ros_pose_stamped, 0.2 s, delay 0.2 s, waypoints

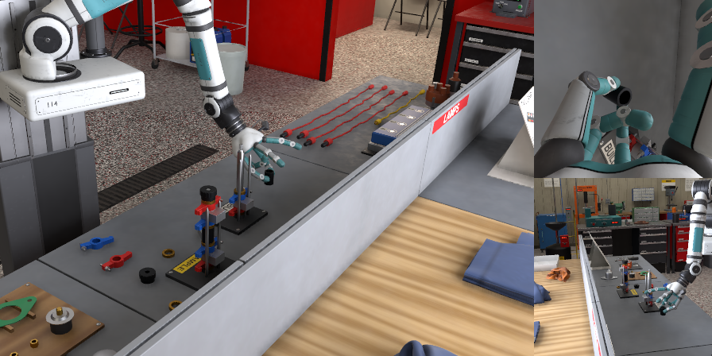R 390 478 886, 61 30 -73, 62 -76 21, 87, tips 0 -21 147, 109 -35 131, 67 93 131, -13 15 148, 20 7 94. Camera 1576 -612 1670, -66 60 -44, 65 75 5
pose: {position: {x: 0.3902, y: 0.4780, z: 0.8861}, orientation: {x: -0.862, y: -0.348, z: -0.367, w: 0.026}}
gripper: {position: 0.0874}
thumb: {thumb_x: 0.0000, thumb_y: -0.0207, thumb_z: 0.1469}
index: {index_x: 0.1086, index_y: -0.0352, index_z: 0.1315}
middle: {middle_x: 0.0671, middle_y: 0.0928, middle_z: 0.1313}
ring: {ring_x: -0.0129, ring_y: 0.0152, ring_z: 0.1479}
little: {little_x: 0.0199, little_y: 0.0069, little_z: 0.0937}

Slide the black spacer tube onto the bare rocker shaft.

pose: {position: {x: 0.4103, y: 0.4167, z: 1.0046}, orientation: {x: -0.863, y: -0.348, z: -0.367, w: 0.026}}
gripper: {position: 0.0727}
thumb: {thumb_x: 0.0000, thumb_y: -0.0086, thumb_z: 0.1410}
index: {index_x: 0.1089, index_y: -0.0354, index_z: 0.1321}
middle: {middle_x: 0.0668, middle_y: 0.0925, middle_z: 0.1315}
ring: {ring_x: -0.0062, ring_y: -0.0004, ring_z: 0.1391}
little: {little_x: 0.0200, little_y: 0.0070, little_z: 0.0943}
